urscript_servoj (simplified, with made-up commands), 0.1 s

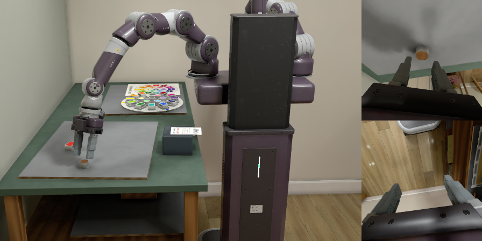R joints -23 41 14 104 0 21 23, 411 -35 78, 0 0 -100, 0 100 0, 94. L joints 125 48 29 64 -19 23 40, -277 616 61, -27 16 -95, -51 -86 0, 45. Torso joints 733. Base. Camera -1643 347 637, 95 -4 -32, -4 -100 0
right: servoj([-0.4084, 0.7072, 0.2446, 1.8197, 0.0011, 0.3710, 0.4074])
right: rq_move(0)
left: servoj([2.1892, 0.8417, 0.5017, 1.1207, -0.3253, 0.3987, 0.7041])
left: rq_move(133)
set_torso([0.733])
set_base([0.000, 0.000, 0.0000])

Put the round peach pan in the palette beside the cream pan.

left: servoj([2.1859, 0.8587, 0.5069, 1.1092, -0.3360, 0.3893, 0.7182])
set_base([0.000, 0.000, -0.0002])
